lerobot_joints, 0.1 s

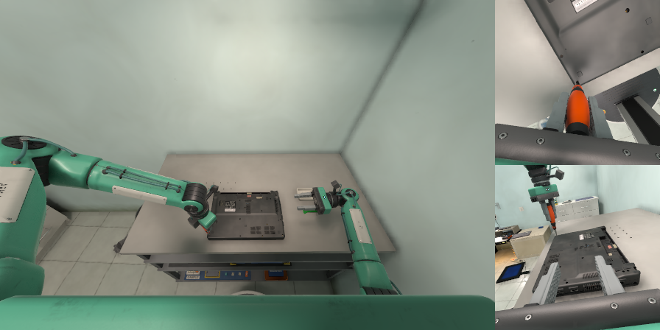R joints 10 18 5 79 -81 99 -90, 525 -228 118, -1 99 -12, 100 1 0, 50. L joints 87 39 -122 123 68 -64 -128, 416 164 119, 0 1 -100, -62 -79 -1, 26. Torso joints 768. Base. Head 0 46. Camera 134 -1 760, 69 0 -72, 0 -100 0
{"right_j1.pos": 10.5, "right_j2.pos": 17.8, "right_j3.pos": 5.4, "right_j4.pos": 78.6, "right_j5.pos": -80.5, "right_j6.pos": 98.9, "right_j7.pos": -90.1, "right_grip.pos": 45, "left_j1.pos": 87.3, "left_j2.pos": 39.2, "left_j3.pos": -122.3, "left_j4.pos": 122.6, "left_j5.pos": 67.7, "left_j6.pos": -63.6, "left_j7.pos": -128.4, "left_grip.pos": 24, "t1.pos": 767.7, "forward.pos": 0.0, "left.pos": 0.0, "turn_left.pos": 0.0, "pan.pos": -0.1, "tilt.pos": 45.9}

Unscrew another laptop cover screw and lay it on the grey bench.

{"right_j1.pos": 10.5, "right_j2.pos": 17.8, "right_j3.pos": 5.4, "right_j4.pos": 78.9, "right_j5.pos": -80.5, "right_j6.pos": 98.9, "right_j7.pos": -89.8, "right_grip.pos": 45, "left_j1.pos": 84.0, "left_j2.pos": 40.8, "left_j3.pos": -118.9, "left_j4.pos": 122.4, "left_j5.pos": 66.8, "left_j6.pos": -65.4, "left_j7.pos": -99.2, "left_grip.pos": 0, "t1.pos": 765.5, "forward.pos": -0.1, "left.pos": -0.2, "turn_left.pos": 0.0, "pan.pos": -0.1, "tilt.pos": 45.9}
